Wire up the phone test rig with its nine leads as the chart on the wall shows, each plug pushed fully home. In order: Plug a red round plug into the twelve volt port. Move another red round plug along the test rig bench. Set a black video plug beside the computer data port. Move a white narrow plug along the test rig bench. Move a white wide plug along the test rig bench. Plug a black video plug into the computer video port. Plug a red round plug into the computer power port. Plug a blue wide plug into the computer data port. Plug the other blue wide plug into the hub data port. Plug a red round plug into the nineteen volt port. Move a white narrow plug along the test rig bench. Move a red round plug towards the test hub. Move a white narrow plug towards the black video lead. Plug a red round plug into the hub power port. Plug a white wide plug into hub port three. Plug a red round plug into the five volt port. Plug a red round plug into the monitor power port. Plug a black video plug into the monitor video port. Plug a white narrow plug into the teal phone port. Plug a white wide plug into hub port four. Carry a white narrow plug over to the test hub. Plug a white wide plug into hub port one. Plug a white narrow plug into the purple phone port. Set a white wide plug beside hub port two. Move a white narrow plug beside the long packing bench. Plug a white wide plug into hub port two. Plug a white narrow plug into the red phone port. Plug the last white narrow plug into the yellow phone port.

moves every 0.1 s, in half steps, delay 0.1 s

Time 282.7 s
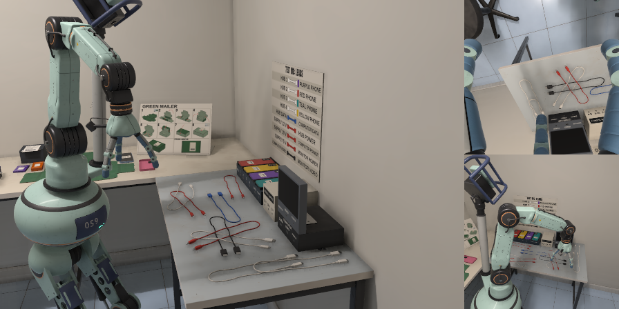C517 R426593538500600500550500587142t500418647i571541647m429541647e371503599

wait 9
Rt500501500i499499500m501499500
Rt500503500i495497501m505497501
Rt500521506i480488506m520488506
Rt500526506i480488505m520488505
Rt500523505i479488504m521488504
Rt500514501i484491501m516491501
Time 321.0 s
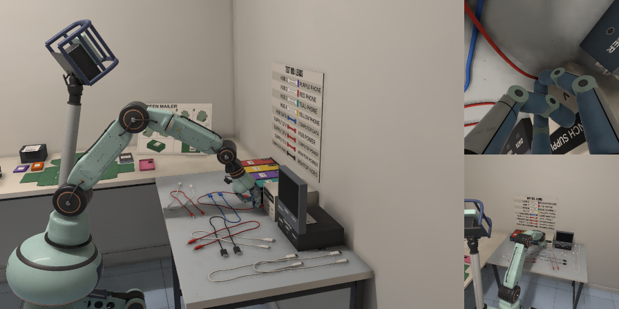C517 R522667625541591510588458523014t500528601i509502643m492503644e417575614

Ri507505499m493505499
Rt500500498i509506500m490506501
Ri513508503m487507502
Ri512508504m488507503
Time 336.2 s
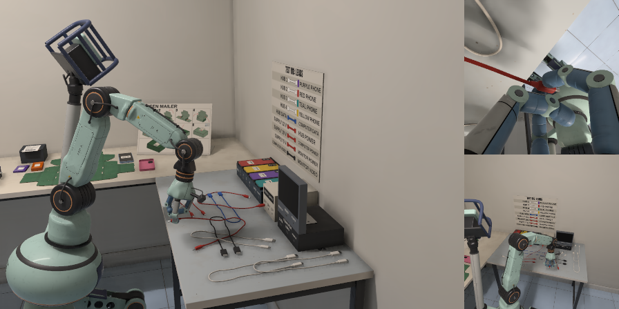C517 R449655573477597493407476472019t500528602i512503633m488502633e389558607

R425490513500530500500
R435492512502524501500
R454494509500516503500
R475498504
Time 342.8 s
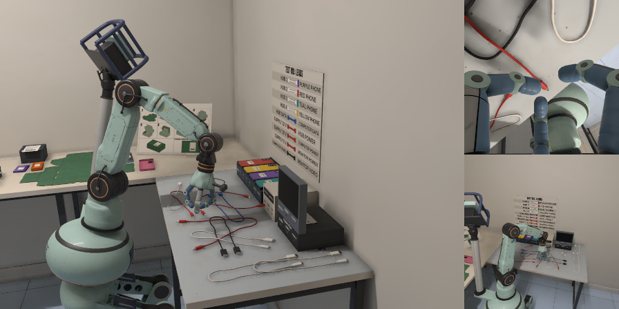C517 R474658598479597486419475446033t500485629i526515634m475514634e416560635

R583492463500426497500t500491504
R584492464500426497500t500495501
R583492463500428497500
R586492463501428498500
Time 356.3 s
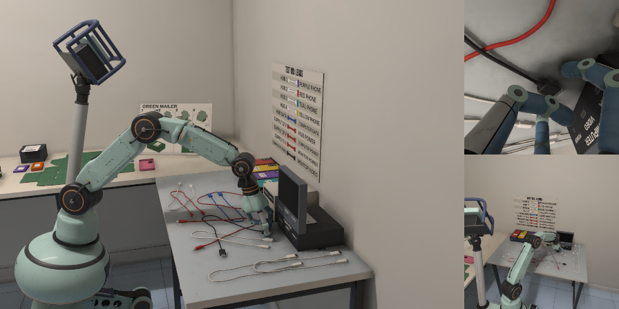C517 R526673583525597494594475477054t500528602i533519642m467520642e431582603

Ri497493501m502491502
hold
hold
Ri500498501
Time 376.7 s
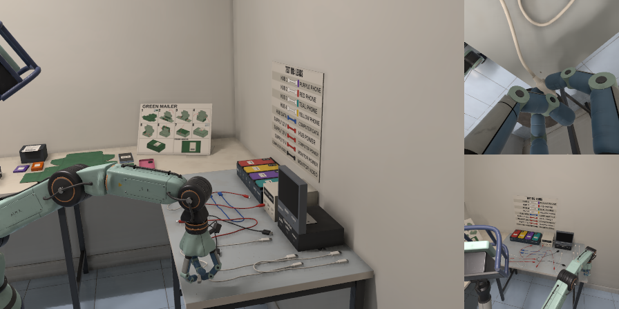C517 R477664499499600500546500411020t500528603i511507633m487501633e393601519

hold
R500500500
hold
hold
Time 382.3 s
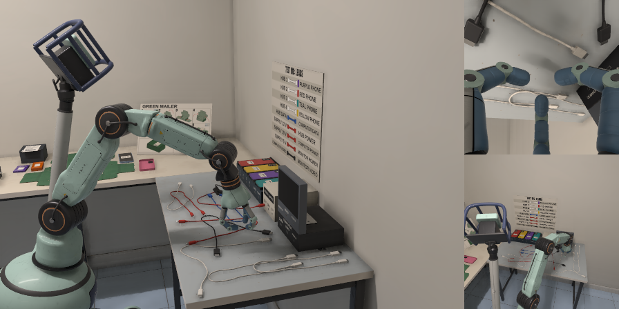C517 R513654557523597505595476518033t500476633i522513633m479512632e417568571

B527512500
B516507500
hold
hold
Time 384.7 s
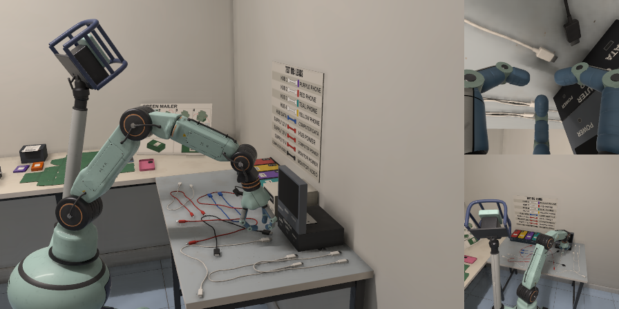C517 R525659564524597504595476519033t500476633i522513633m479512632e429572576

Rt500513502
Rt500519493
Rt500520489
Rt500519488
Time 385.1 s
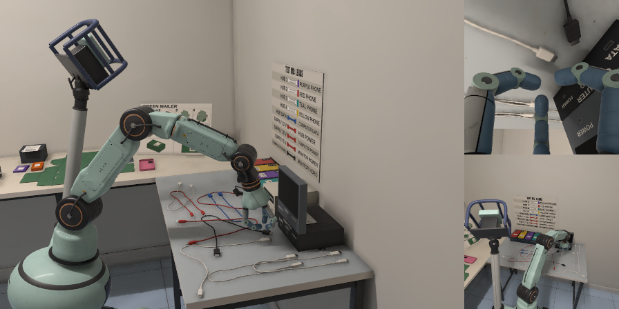C517 R525659564524597504595476519019t500497629i522513633m479512632e429572576

Rt500517486
Rt500516484
Rt500515484
Rt500513486
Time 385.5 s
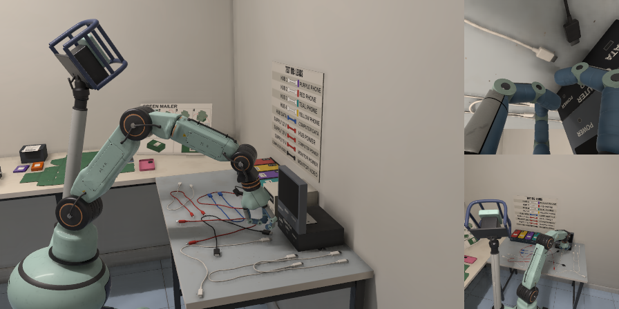C517 R525659564524597504595476519029t500519610i522513633m479512632e429572576

Rt500509490
hold
Rt500502498
Rt500501501
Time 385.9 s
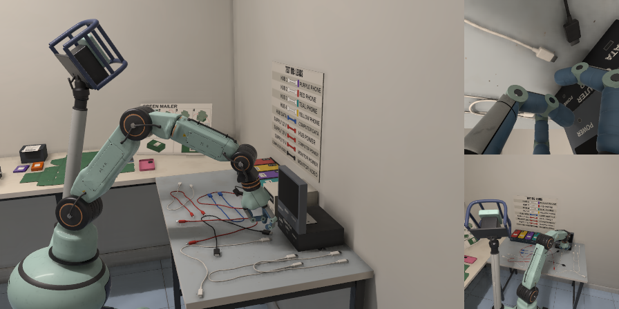C517 R525659564524597504595476519035t500528601i522513633m479512632e429572576

R500508503t500501502
R499520504
R497536510
R496546512
R497550510
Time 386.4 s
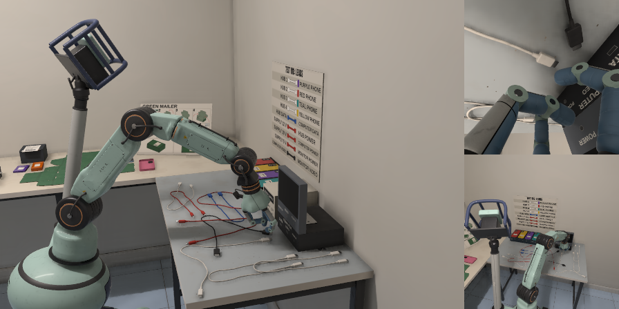C517 R525664566524597505595476519036t500529602i522513633m479512632e431574577

R499546509
R498536506
R499526502
R500518500
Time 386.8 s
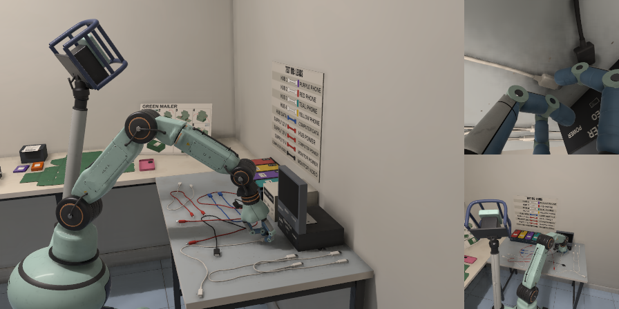C517 R525673567524597505595476519036t500529603i522513633m479512632e433575577

R500510500500502500500
hold
hold
hold
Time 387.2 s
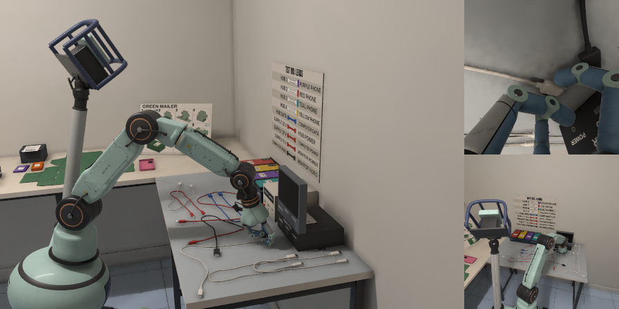C517 R525675567524597504595476518036t500529602i521513632m479512632e433576577

R498502499
R497500500
R497498500m499500501
hold
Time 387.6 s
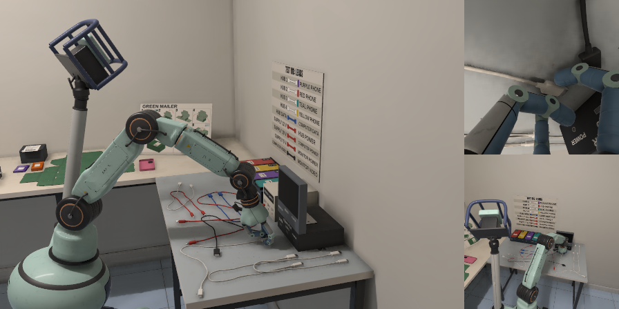C517 R524675567524597504595476518036t500529602i521513632m479512632e433575577

hold
hold
Ri493496502m507496502
Ri492495501m508495501
Ri492495500m508496501
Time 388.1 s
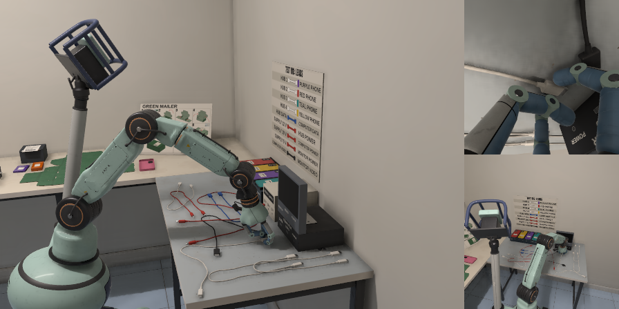C517 R524674567524597504595476518029t500529603i517510634m483510634e433575577

Ri491494499m508495500
Ri491494498m508495499
Ri490495497m509495498
Rt500500499
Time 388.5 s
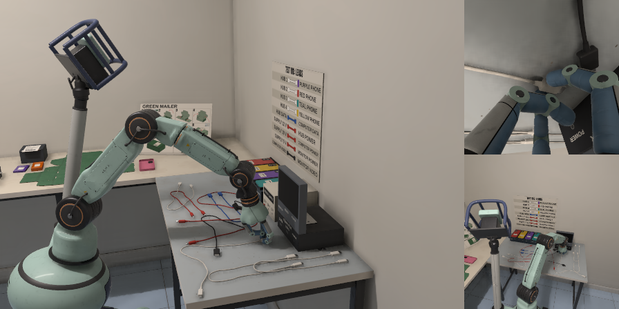C517 R525673567524597504595475518024t500529603i514506635m486507636e433575577

Rt500499498m509497497
hold
Rt500499500i490497495
Rt500500501
hold
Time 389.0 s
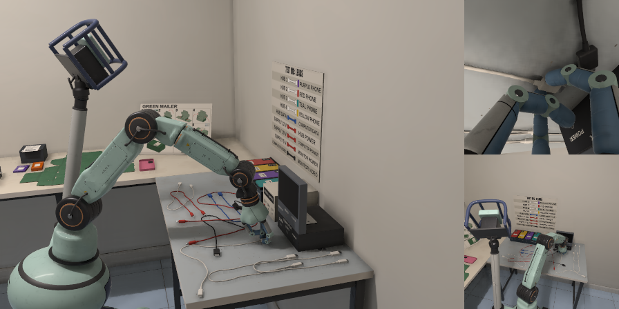C517 R525673567524597504595475518023t500528601i514506636m486506636e433575577

R498506499t500501501
R500488500
R501466498500502500500t500500498
R499442494501512498500m509499496
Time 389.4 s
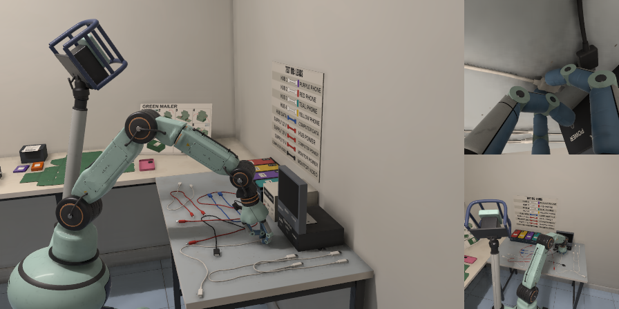C517 R525672567524597504595476518023t500529602i514505636m486505636e432574577

R492430487500524500500i490499495
R479442470499538502500
R469460453500548500500
R463478442500552500500
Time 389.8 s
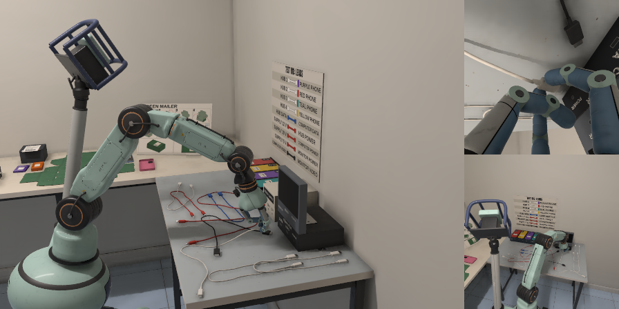C517 R522659562525597499597475496023t500528600i514505636m486505636e425569577

R461490438500554503500
R460500439500556503500
R462508440499554502500
R467526449500550500500
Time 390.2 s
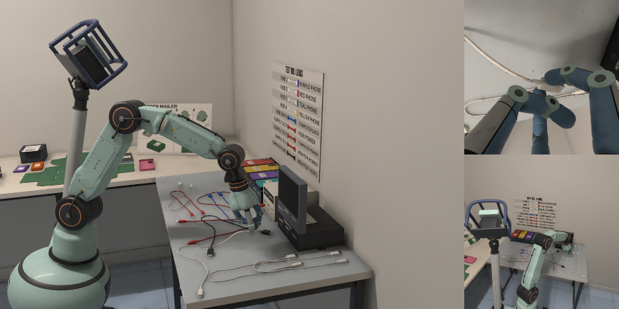C517 R513657549522597490587476457022t500528600i514505636m486505636e421566576

R478542465500544500500
R488544482499532502500
R496534495499520502500
R500518500
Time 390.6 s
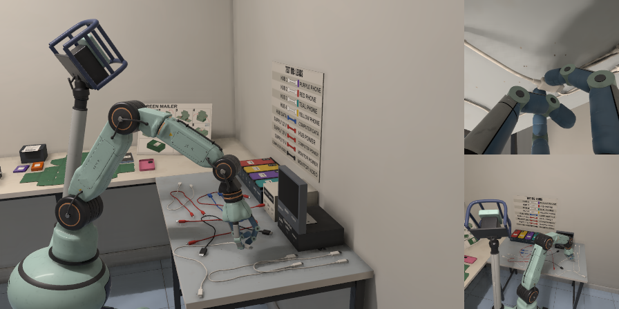C517 R509665542518597484572476435023t500528600i514505636m486505636e423568575

hold
hold
hold
R500508500
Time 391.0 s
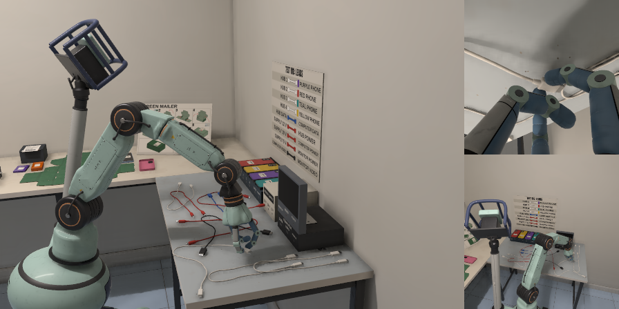C517 R509667542517597484571476433023t500528600i514505636m486505636e423568575

R500516500
R500528500
R499534502
R499530502
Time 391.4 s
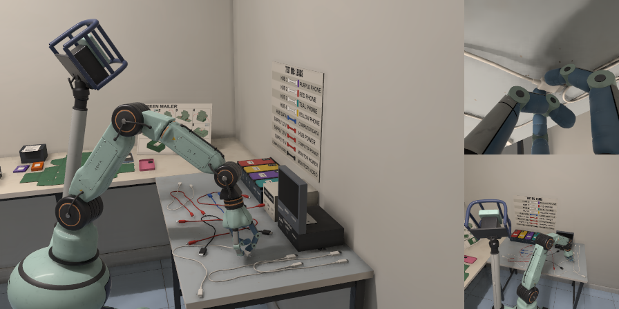C517 R509671542517597484571476433022t500528600i514505636m486505636e425570574

R500518500
R500510500
hold
Rt500500501
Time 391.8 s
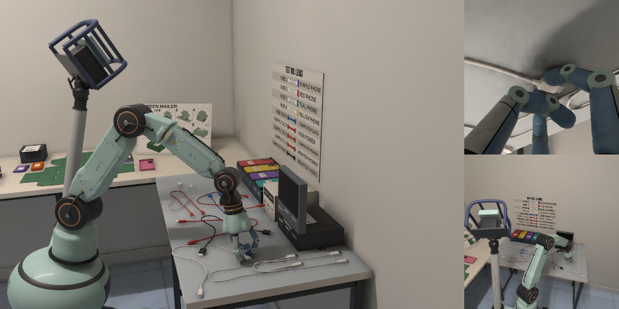C517 R509673542518597483571476433023t500528600i514505636m486505636e426570574

Rm508500498
Rt500500502i505503498m494504498
Ri509507502m491507502
Ri513511507m487511507
Rt500500498i513511506m488511506
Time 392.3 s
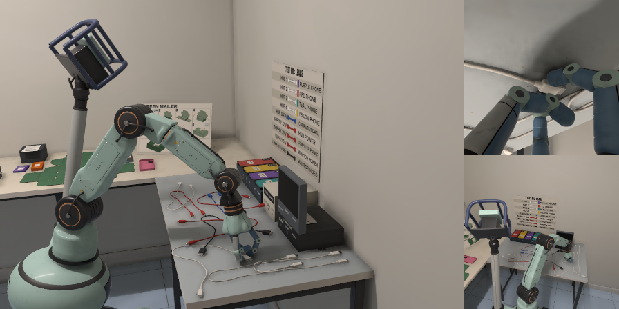C517 R509674542518597484571476433030t500528602i518509635m481509635e426570574

Ri514510506m487511506
Ri514508505m487508505
Ri510502504m490502504
Ri505496504m494495504
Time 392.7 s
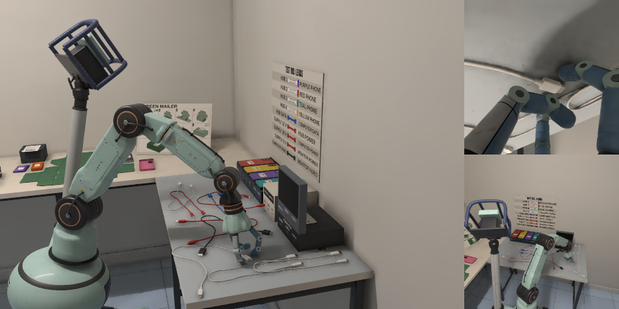C517 R509673542518597483571475433046t500528600i527517639m473517639e426570574

Rt500500501i500490503m499489503
hold
hold
hold
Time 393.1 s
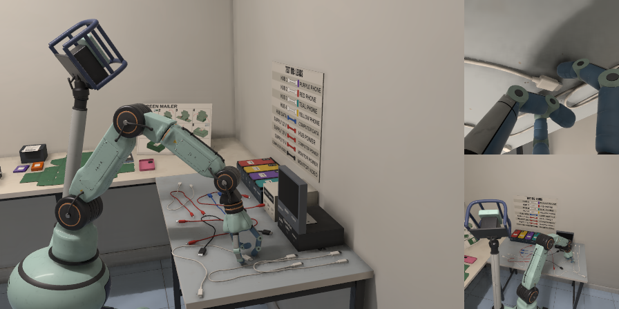C517 R509672542519597483570475434043t500528601i527513642m473513641e426570574

hold
R499486502502500501500t500500501i499500500m501500500
R504454505500498500500t500500499i500501500m500501500
R521436532500486500500t500489509i507507505m493507505
R533440568500474500500t500464524i508507505m492507505
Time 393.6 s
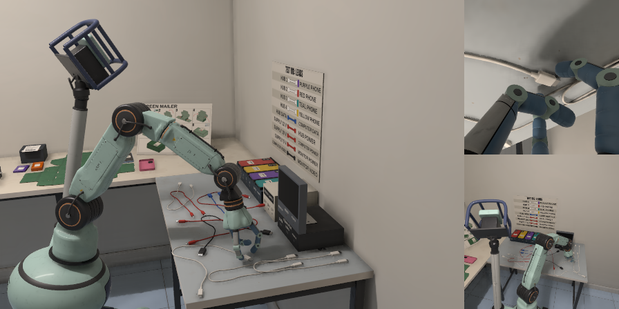C517 R510666543519597483572474435042t500528601i526513642m474512642e423568576

R542462592500468500500t500457526i506505500m494505500
R546484604502464501500t500466519i500502494m500502494
R547496605502462501500t500478510i497499490m503499490
R545498599502466501500t500488505i495498490m505498490
